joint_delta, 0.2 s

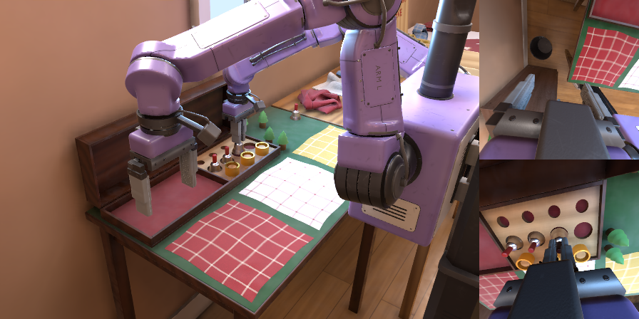R joints 120 1 37 69 -16 -74 59, 582 -52 72, 0 0 -100, 0 -100 0, 12. L joints 170 -11 -51 113 40 -82 -32, 329 476 268, 0 0 -100, 0 -100 0, 94. Torso joints 651. Base. Camera -137 888 692, 52 -69 -51, -79 -61 0

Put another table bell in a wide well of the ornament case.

R496503504501492501503498 B500500500
